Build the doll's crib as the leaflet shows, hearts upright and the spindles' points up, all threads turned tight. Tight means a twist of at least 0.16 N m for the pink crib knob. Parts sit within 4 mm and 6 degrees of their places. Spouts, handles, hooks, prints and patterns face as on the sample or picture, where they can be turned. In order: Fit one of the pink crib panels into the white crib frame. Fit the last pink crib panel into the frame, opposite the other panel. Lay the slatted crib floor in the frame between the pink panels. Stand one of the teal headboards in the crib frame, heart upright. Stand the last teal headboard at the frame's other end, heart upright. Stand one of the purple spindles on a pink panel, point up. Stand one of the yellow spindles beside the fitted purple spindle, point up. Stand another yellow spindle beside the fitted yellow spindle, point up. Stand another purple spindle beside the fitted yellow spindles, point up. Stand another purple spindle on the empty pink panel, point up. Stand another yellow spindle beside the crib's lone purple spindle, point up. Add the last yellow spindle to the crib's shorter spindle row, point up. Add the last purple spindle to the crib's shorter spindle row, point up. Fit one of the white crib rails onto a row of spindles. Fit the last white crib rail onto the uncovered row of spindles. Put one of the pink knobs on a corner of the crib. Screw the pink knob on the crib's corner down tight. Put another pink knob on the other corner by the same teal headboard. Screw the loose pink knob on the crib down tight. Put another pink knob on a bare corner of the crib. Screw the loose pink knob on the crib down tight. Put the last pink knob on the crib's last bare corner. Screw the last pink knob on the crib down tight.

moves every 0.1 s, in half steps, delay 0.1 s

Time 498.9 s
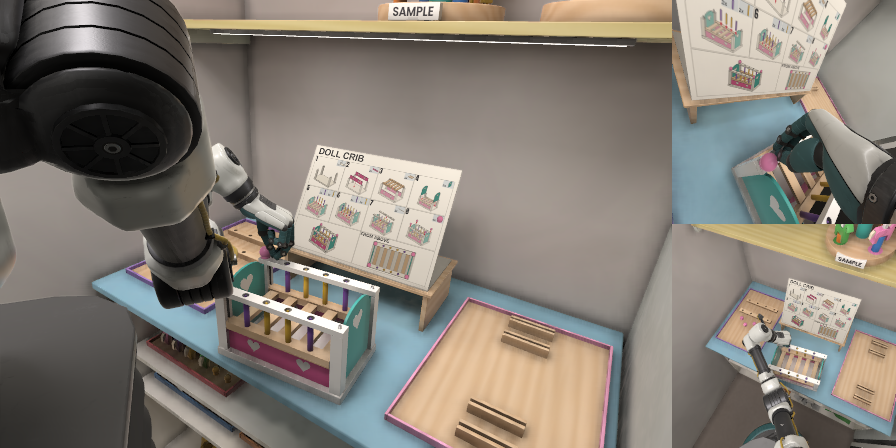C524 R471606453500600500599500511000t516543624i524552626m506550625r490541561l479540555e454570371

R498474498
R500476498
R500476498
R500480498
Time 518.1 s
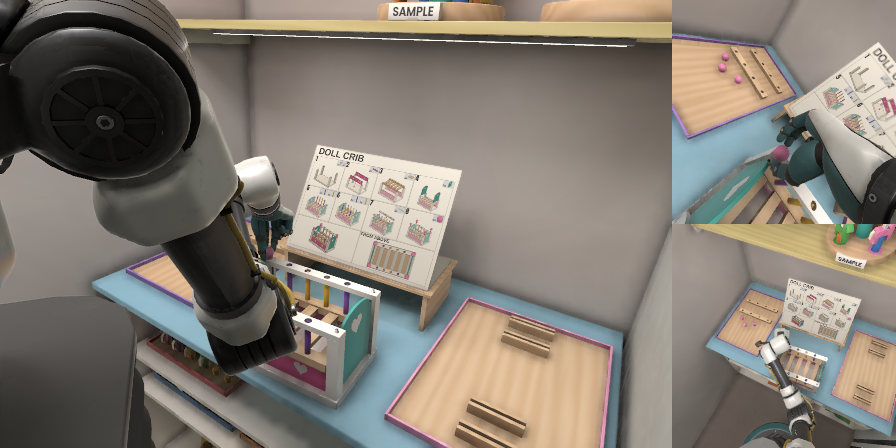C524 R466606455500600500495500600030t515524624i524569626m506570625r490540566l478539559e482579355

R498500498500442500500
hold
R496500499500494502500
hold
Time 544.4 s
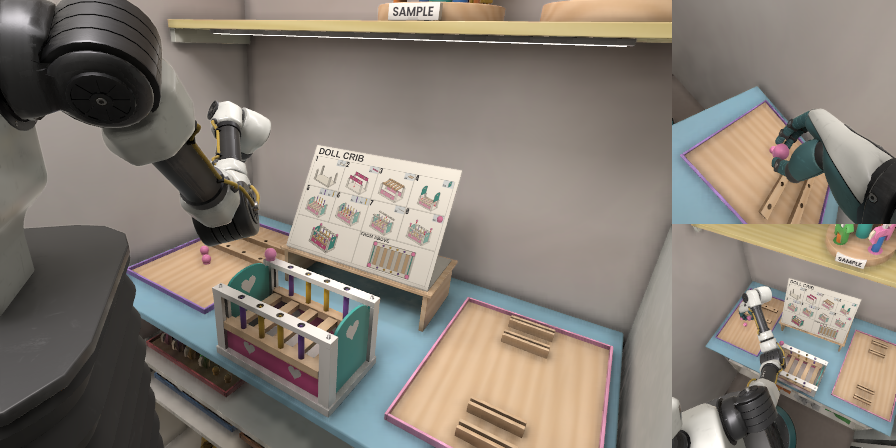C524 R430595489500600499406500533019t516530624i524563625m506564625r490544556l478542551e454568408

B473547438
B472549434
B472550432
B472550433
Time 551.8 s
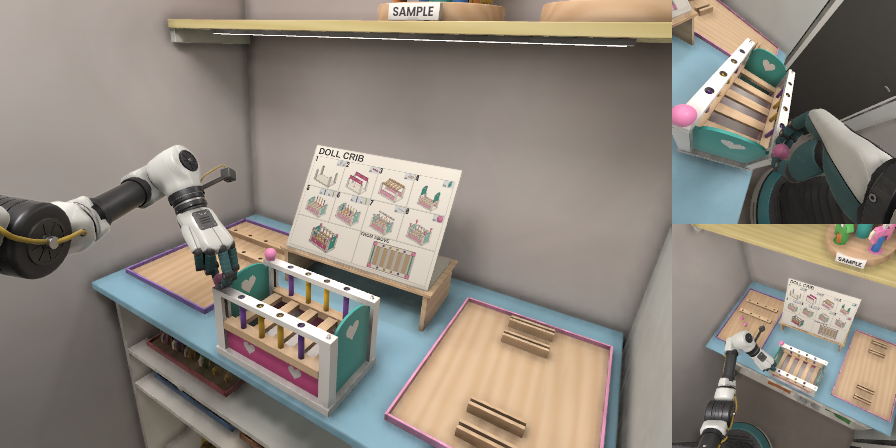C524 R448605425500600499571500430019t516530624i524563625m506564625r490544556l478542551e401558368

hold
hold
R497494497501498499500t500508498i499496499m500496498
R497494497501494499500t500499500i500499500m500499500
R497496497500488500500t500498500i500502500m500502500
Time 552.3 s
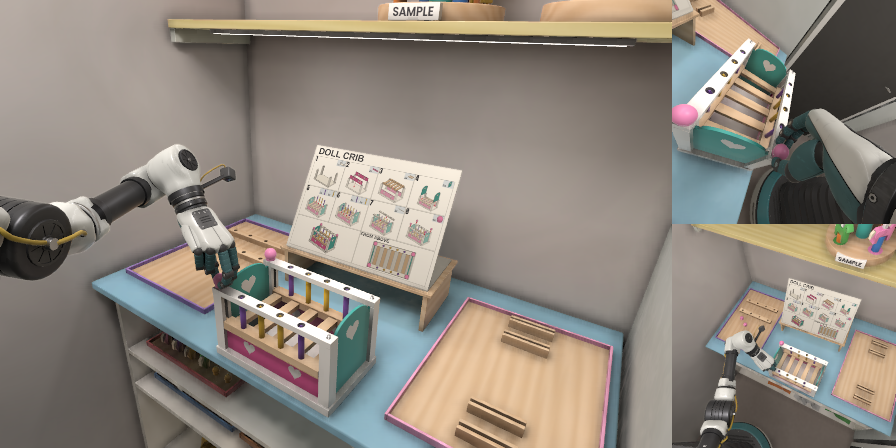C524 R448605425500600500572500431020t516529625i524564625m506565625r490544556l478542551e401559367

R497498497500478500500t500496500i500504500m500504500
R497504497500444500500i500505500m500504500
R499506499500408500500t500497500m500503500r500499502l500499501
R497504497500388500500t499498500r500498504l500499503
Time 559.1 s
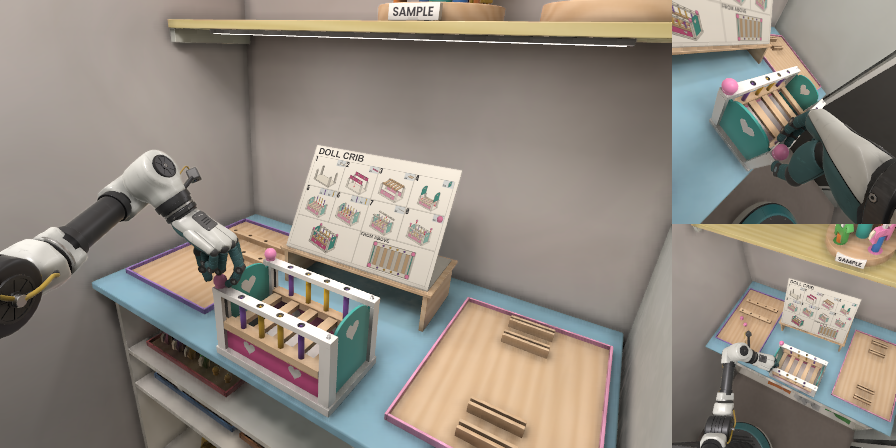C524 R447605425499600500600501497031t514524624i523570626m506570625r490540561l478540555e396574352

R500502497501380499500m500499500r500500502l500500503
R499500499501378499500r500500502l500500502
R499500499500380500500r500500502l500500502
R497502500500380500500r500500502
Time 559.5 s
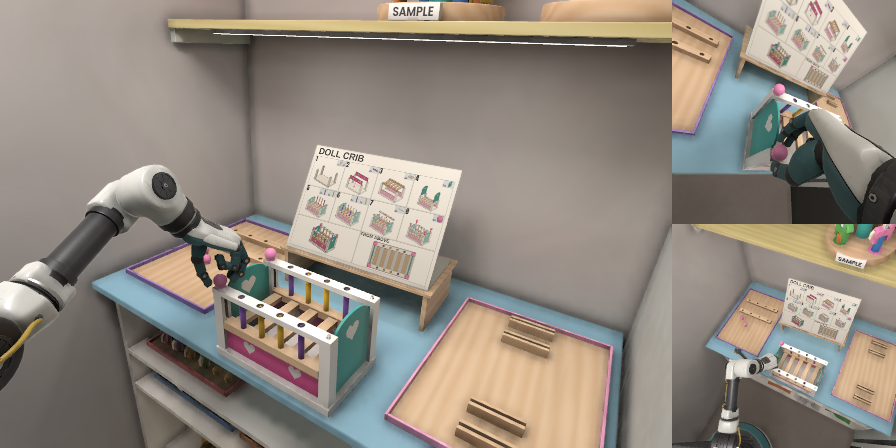C524 R448605424500600500571500571031t515524624i523569626m506569625r490540564l479540558e401582337

R497502500500380500500r500500502
R497502500501378501500
R499502499501380501500
R499502499500380503500
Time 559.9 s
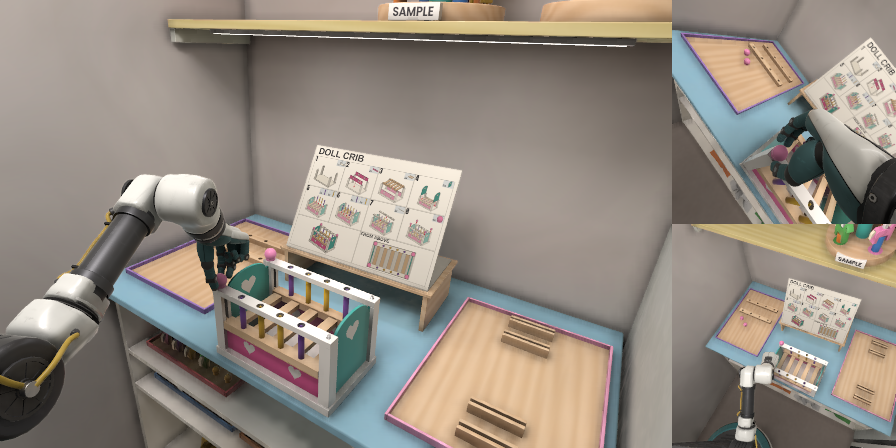C524 R448605424501600500498500600031t515524624i523569626m506569625r490540566l479539559e420581331

R500500500499380501500
R499500501499380501500
R499500501500380503500
R499500499500386503500
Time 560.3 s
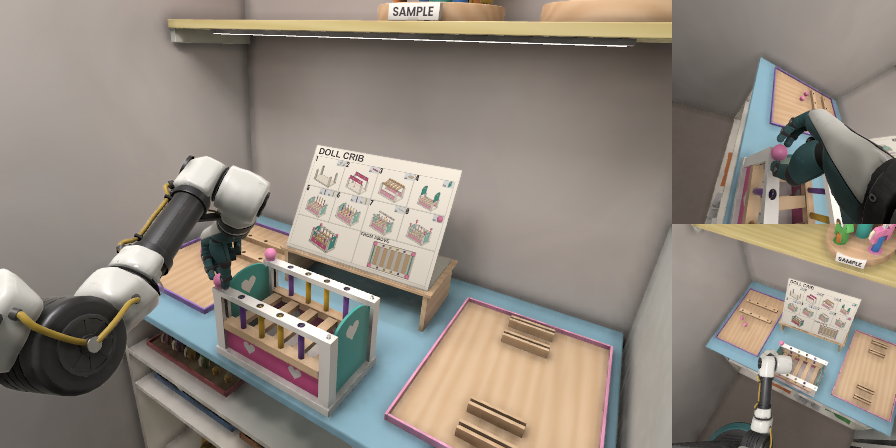C524 R448605425501600500427501568031t515524624i523569626m506569625r490540566l479539559e432570341

R499498499500392503500
R496498498500422500500
R497498500500460500500
hold
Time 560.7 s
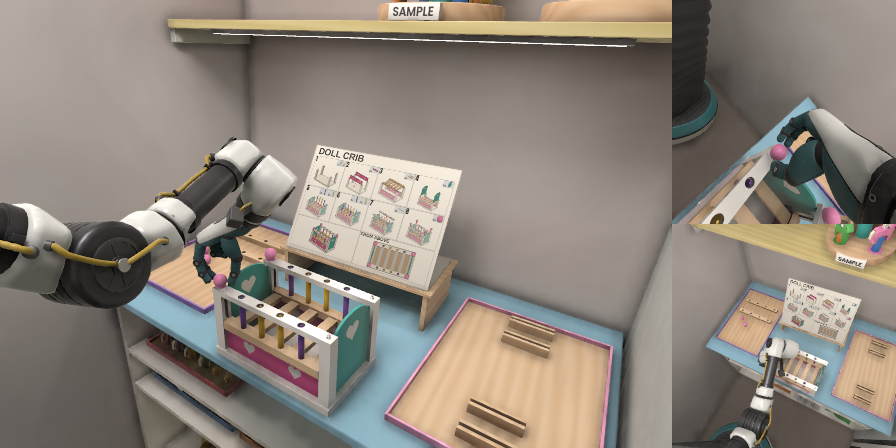C524 R448605425500600500402500522031t515524624i523569626m506569625r490540566l479539559e431559356

hold
hold
hold
Rt500502500i500496500m500498500
R497500500500502500500t500505500i500494500m500495500
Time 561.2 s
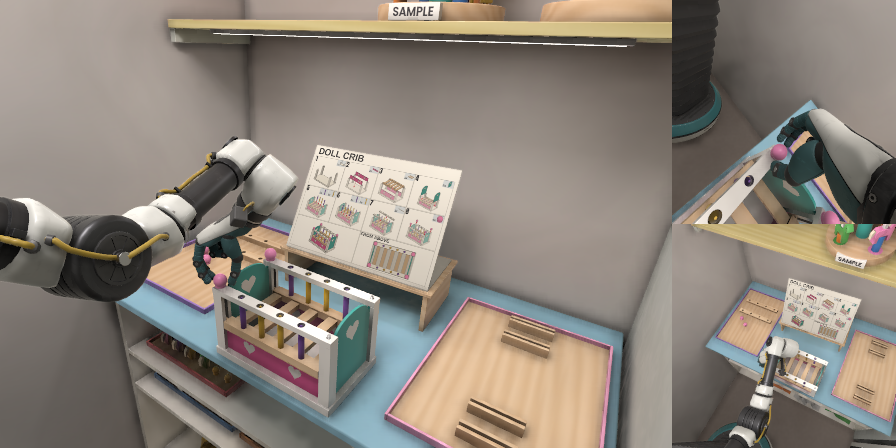C524 R448605425500600500402500521030t515524624i523569626m506569625r490540566l479539559e431558356

R497500500500504500500i500494500m500495500
R499500499500508500500t500504500i500494500m500495500
R497502497500512500500t500499500i500498499m500495500
R497502497500522500500m500495500
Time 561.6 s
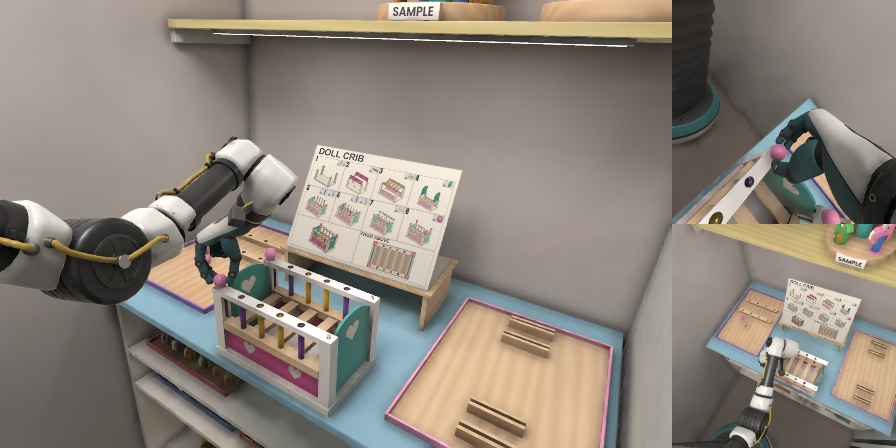C524 R448605425500600500403500526022t515527625i524564626m506563626r490540566l479539559e432560355

R499502499500554500500t500503499i500496499m500499499
R499502499499588499500t501510498i500494499m500498498r500500499l500500499
R500502497500610500500t501514497i499492499m500496498r500500497l500500497
R497502497500618500500t502514497i499492498m500494498l501500497
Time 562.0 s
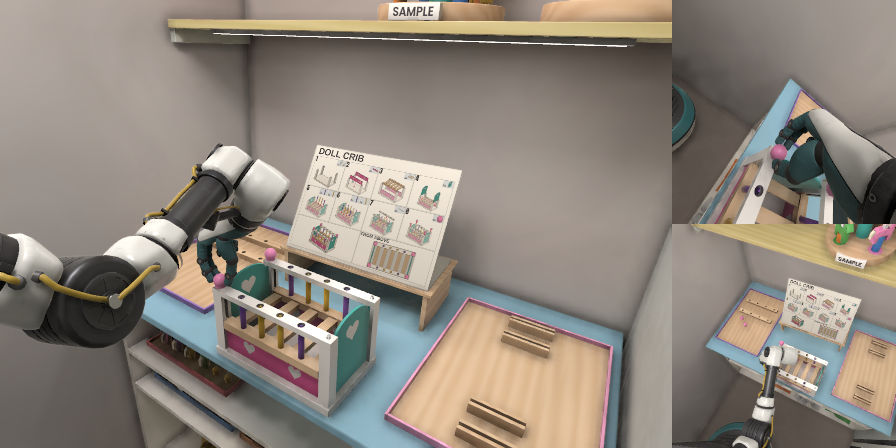C524 R448605425500600499428501569020t514528624i524563626m506563625r490540565l479539558e432570341

R496502498501618499500i498491498r500500497
R496502498501620499500r500500497l501501498
R497502500501620499500t504513496l500500498
R497502500500622500500r500500497l500500498
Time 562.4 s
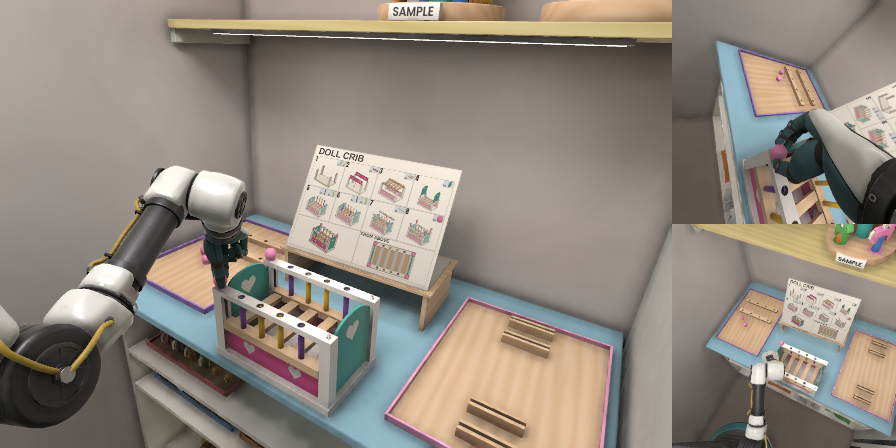C524 R448605424500600500498500600019t513529624i524563626m507562625r490540561l479540555e420580331

R497502500500622500500t504513497r500500497l500500498
R494502500499620499500
R494502500499620499500r500501497l500501498
R496502501499622499500
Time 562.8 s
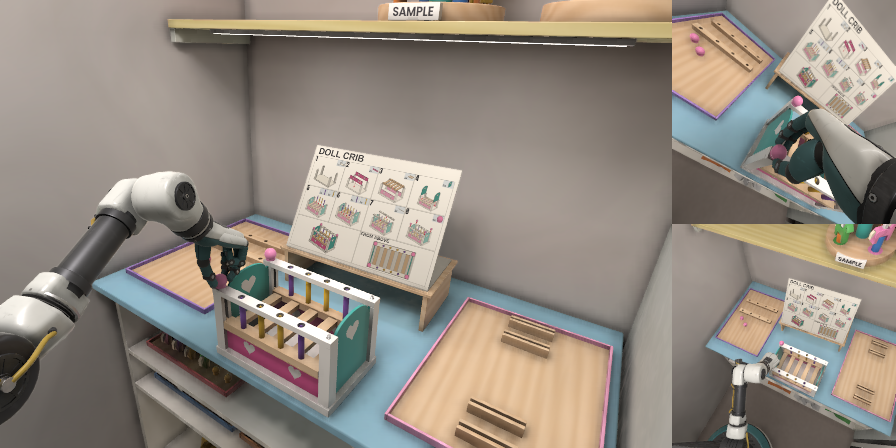C524 R448605424499600500571501570019t514529624i524563626m507562625r491540558l479540553e402582337

R496502501499620499500
R494502502499620499500t504513496i499491497r499501499l500501499
R494502502499620499500
R496502504499620499500
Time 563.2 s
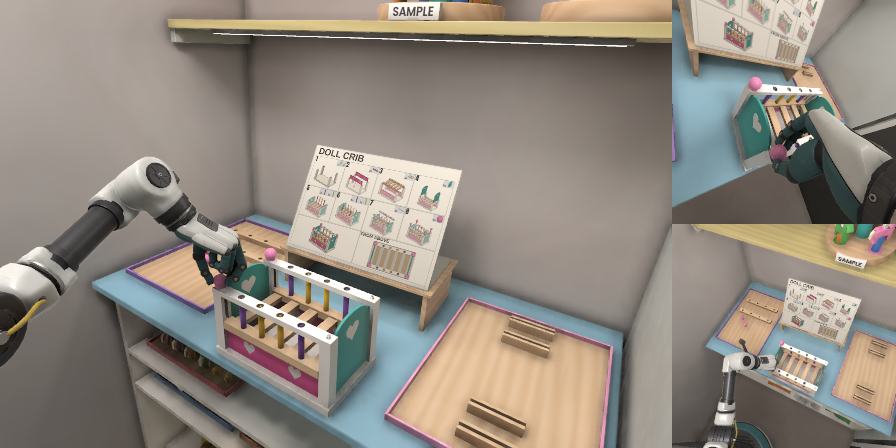C524 R448605424499600501600501498019t514529624i524562626m507562625r490542556l478541551e396575351

R496502504499620499500t505513496r500502499
R497500503499616499500
R499500501497580500500
R499500501499538501500
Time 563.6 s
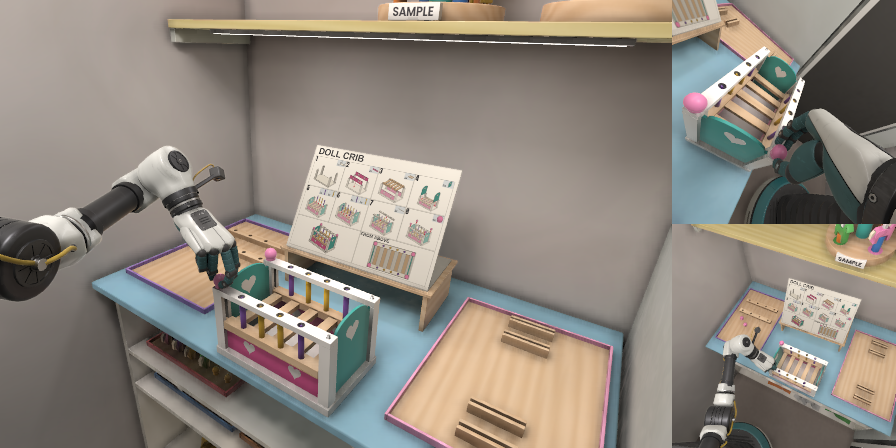C524 R448605424500600500574500432019t514529624i524562626m507562625r490543556l478542551e401560366

hold
R497500500500502500500
hold
hold
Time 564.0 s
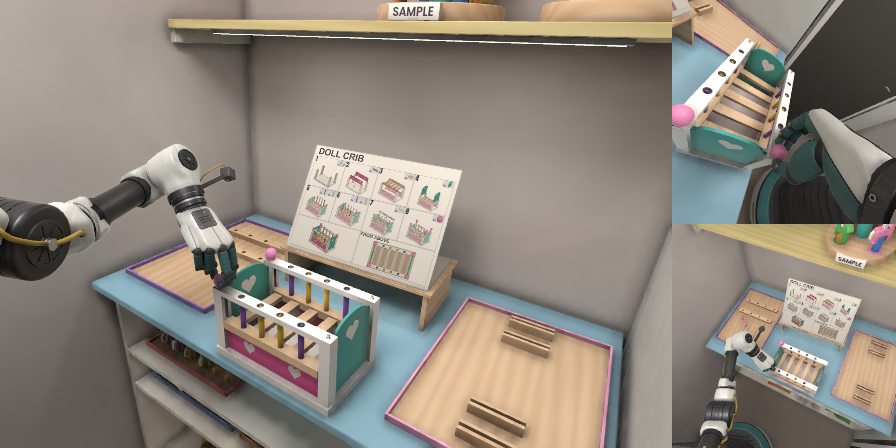C524 R448605424500600500571500429019t515529624i524562626m507561625r490543556l478542551e401559367

R499500501500496500500t503508499i499495499m500497499
R499500501500492500500t500501500i500499500m500499500
R499502501501488499500t500498500i500502500m500502500
R497502503501480499500t500496500i500504500m500504500
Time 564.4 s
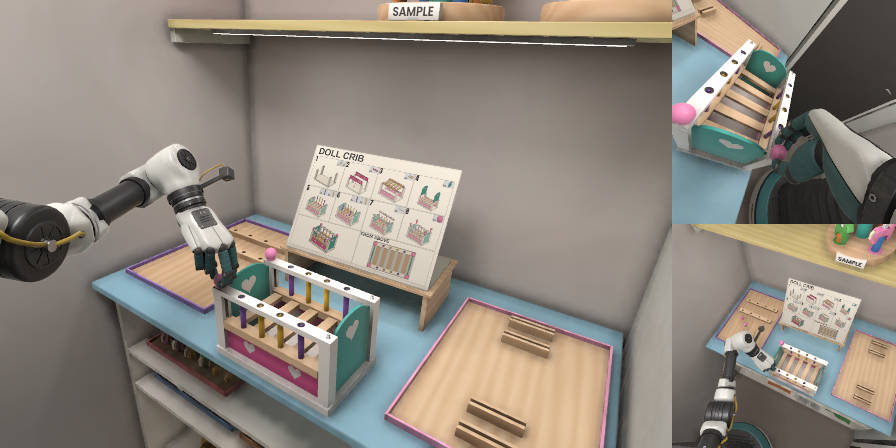C524 R448605424500600500574500432021t514527624i525563626m507562626r490543556l478542551e401560367

R497504503501446501500t500495499i500508499m500507499r500499502l500499501
R497504500501408501500t501496500i499507499m500507500r500498504
R497504497500386500500t500499500i499503499m500506500r500496505l500498505
R499500496500380497500m500502501r500498506l500499503
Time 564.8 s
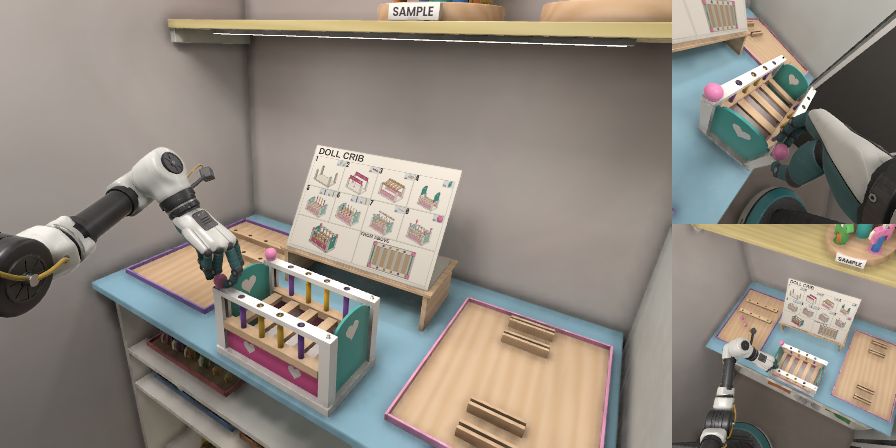C524 R447605425499600500598501478033t515523624i524571625m507570625r490541559l478540553e396571356

R499500499500380497500t500502500m500499500r500500504l501498504
R500502497500380500500i500499500r500500502l501499503
R499502499500380500500r500500502l501499503
R499500499500382500500r500500502
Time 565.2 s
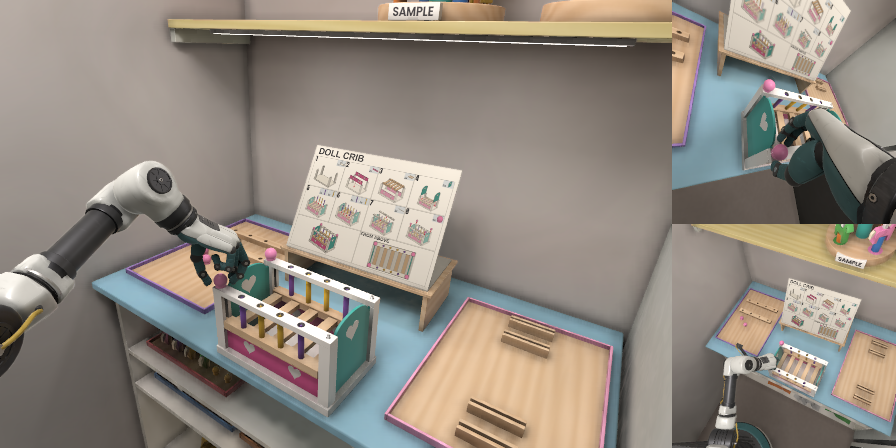C524 R448605425500600500584501555030t515524624i524569625m506569625r490540563l479539557e398581340

R497502500501380499500r500500502l500500502
R499502499501380501500r500500502
R499502499501380501500
R499500499500380500500
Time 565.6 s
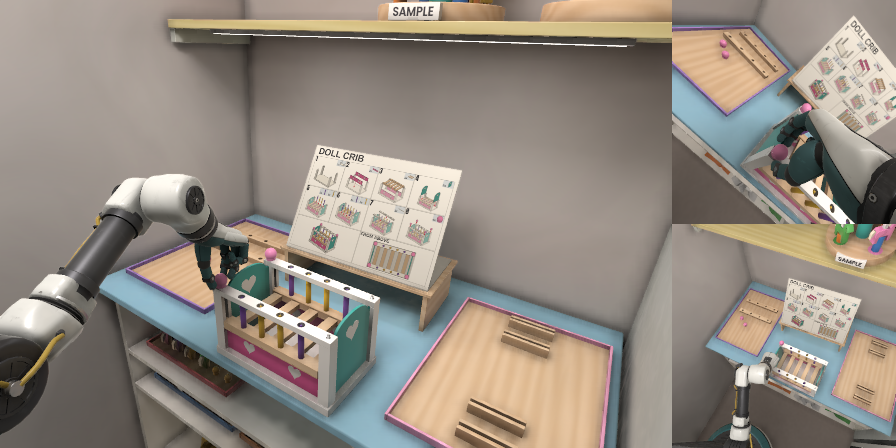C524 R448605424501600500518500598030t515525624i524569625m507569625r490540566l479538559e415582331

R497502500499380501500
R497502500499378501500
R499500501500380503500
R500500500500380503500
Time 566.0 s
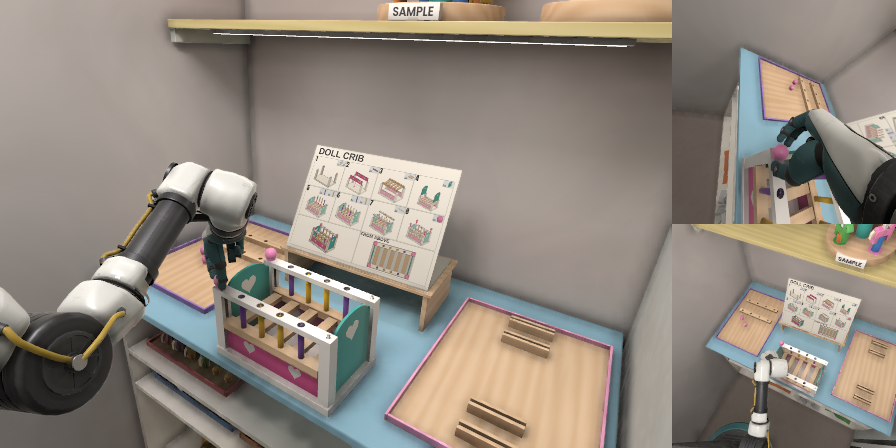C524 R447605425502600500442501582030t515525624i524569625m507569625r490540566l479539559e430574337

R500500500500384503500
R497498500499392501500
R496498498499424501500
R496498498499460501500
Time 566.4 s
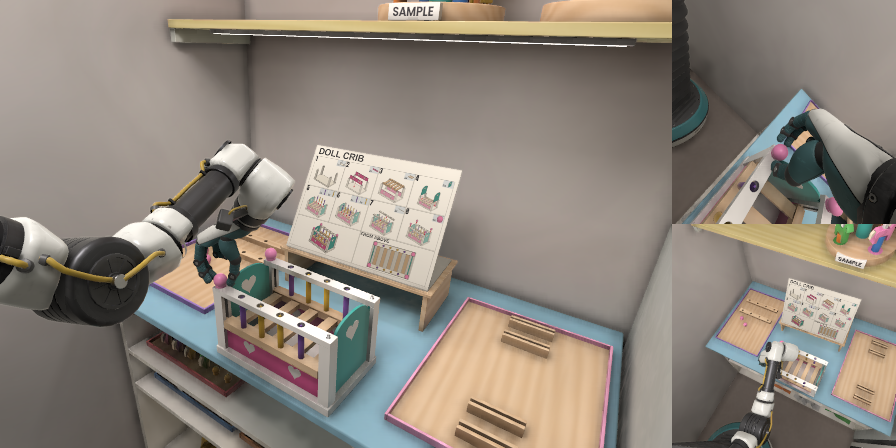C524 R448605425500600500403500526030t515525624i524569625m507569625r490540566l479539559e432560355

hold
hold
hold
hold
R499500499501502499500t500504500i500496500m500495500
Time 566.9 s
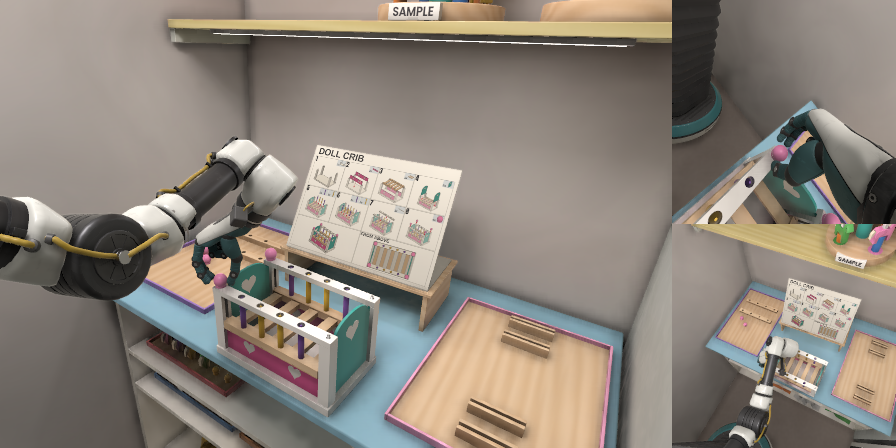C524 R447605425500600500402500521030t515525624i524569625m507569625r490540566l479539559e431558356

R499500499501504499500
R499502499500506500500i500496500m500495500
R497502500500508500500t500499500i500496500m500495500
R497502500500512500500i500496500m500495500
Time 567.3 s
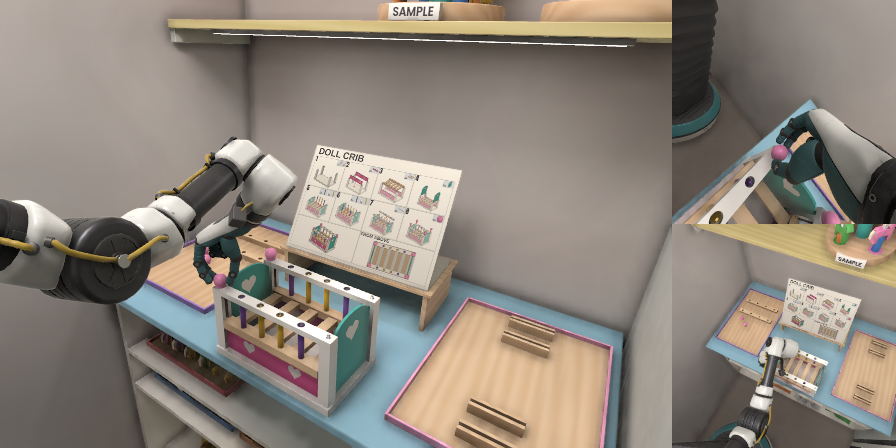C524 R448605425500600500403500523023t515527624i524565625m507564625r490540566l479539559e432559355

R499500499500520500500i500496500m499500500
R499502499500552500500i500495500m500501500
R500502497500588500500t500503500i500499500m500497499
R500502497500610500500t501508498i499497498m500494498r500500498l500501499
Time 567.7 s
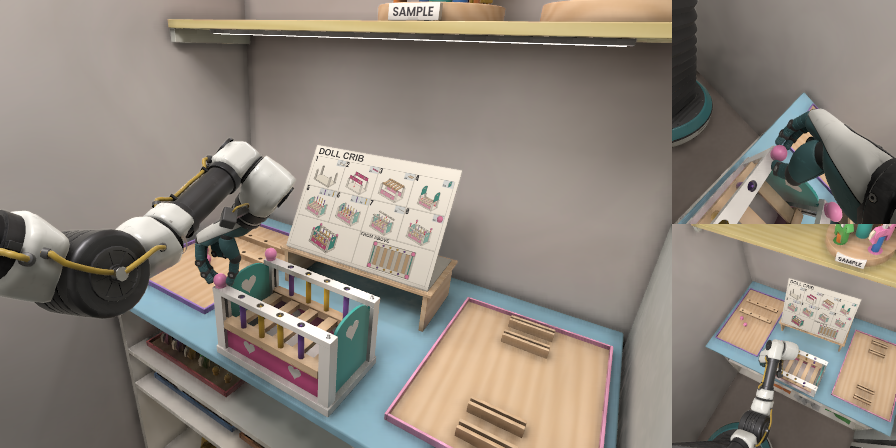C524 R447605425500600500411500546022t515526624i524562626m506564626r490540566l479539559e432567346

R499500499500618500500t501513497i499495498m500492497r500500497l501500497
R497502500500620500500l501501497
R497500500501620499500r500500497
R499500499501620499500m499492497r500500497l501501497
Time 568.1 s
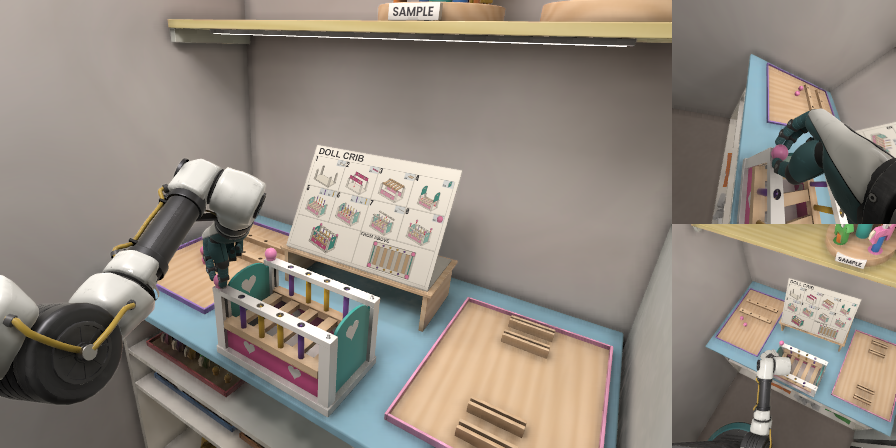C524 R447605425499600499469500595019t515529624i524562625m507563626r490540563l479539557e425578332

R499500499499620499500
R499502499499620499500r500500497l500500498
R499502499499620499500r500500497l500500498
R499500499497620497500
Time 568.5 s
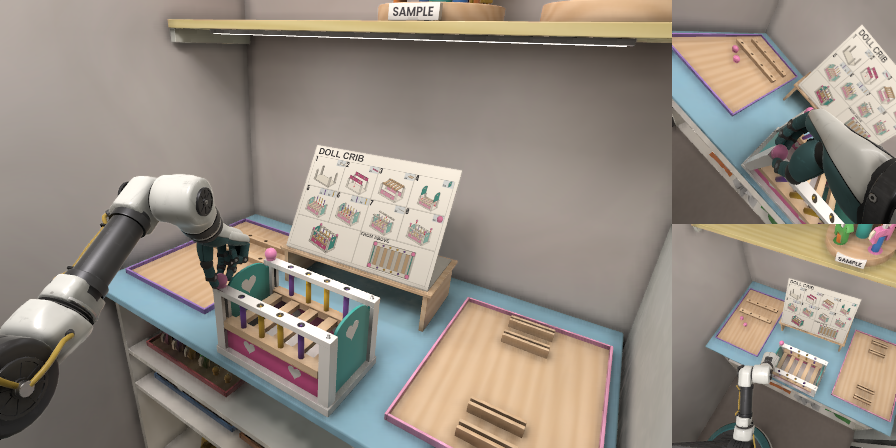C524 R448605425499600500547500588019t515529624i524562625m506563626r490540560l479540554e406583334

R497500500497622497500
R497500500497618497500r499501498l500501498
R496500498499620499500
R496500498499620499500
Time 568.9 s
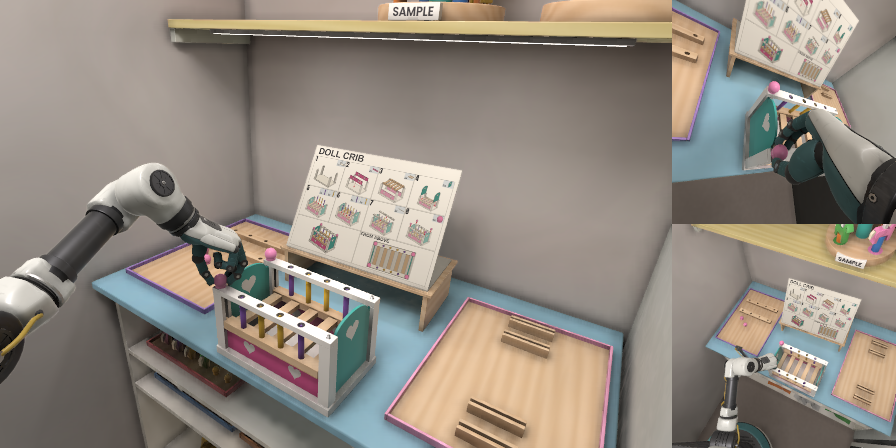C524 R448605425499600500596501527018t516529624i524562625m506563626r490540558l479540552e396577347

R497500500499620499500
R497500500499620499500t499510497r500502499l500501500
R497500500500614500500
R496498498500580500500
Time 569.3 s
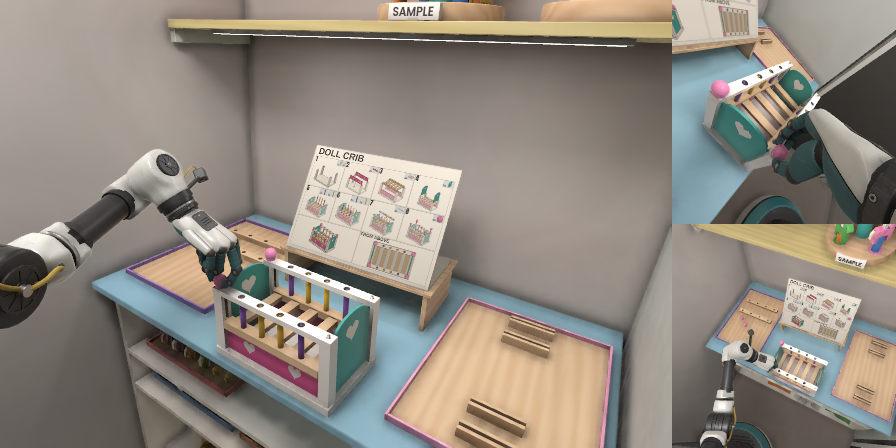C524 R448605425500600500586500450018t515529624i524562625m506563626r490542556l478541551e399563364

R496498498500536500500
R496500498500508500500t500507498m500493497
Rt500509498
hold
